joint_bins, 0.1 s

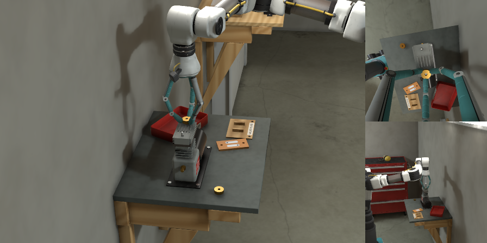R joints 108 25 -92 93 101 -93 118, 628 -40 978, 0 0 -100, 66 -75 0, 21, tips 0 -17 199, 14 9 199, -15 7 199. Torso joints 279. Base. Camera 567 1456 1832, 4 -87 -50, -100 -3 -4

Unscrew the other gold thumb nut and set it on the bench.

127 128 130 129 126 127 84 9 128 129 127 128 128 128 128 128 128 128 128 128 128
